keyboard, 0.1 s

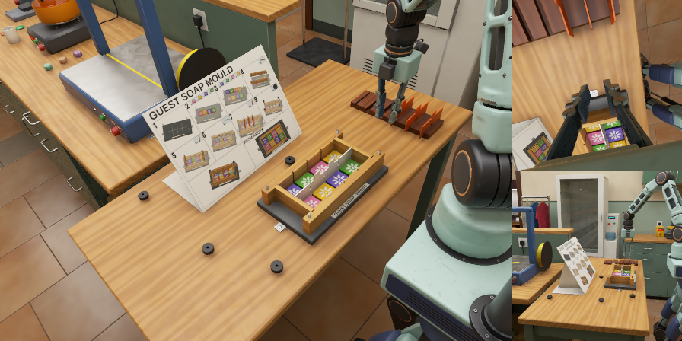R 297 643 837, -1 100 -1, 70 0 -72, 28. Base. Camera 774, -7 70 71, 100 10 0

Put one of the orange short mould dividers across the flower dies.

> d22 f2 w17
